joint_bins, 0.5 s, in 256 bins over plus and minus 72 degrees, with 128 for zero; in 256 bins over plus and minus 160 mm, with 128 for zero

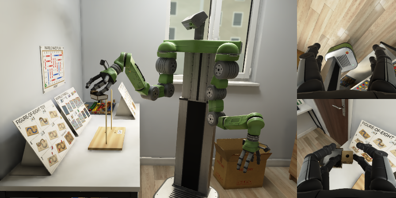R joints 12 -1 79 62 29 -103 124, 664 -332 1146, 79 -22 -58, -27 -96 0, 50, tips 18 -33 146, 18 33 147, -18 23 149, -18 -22 149. L joints 50 -24 23 113 123 144 -132, 246 397 751, 0 0 -100, 91 -41 0, 126, tips 18 74 147, 18 -74 147, -18 -74 147, -18 74 147. Torso joints 663. Base. Camera 1482 398 1350, -87 -45 -22, -47 88 4

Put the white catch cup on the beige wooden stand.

138 107 139 145 132 118 133 101 128 128 128 128 128 128 128 128 128 128 128 128 128 128 129 128 127 129 127 255 128 128 128 128 128 128 128 128 128 128 128 128 126 128 128 128
